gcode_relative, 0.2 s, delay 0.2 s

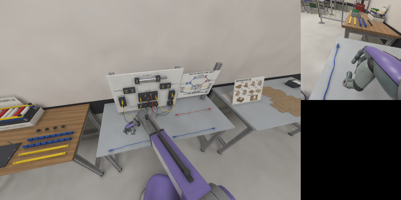R 411 463 68, -44 -8 -89, -16 99 0, 12, tips 17 26 104, 17 70 106, 6 36 87, -9 31 78, -18 32 70. Base. Camera 35 192 920, 70 15 -70, 21 -98 0

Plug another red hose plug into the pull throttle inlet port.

G91 G1 X0.3 Y-0.9 Z0.4 A0.0 B0.0 C0.0 S11.7
M100 (base) 11.5 -40.9 0.1
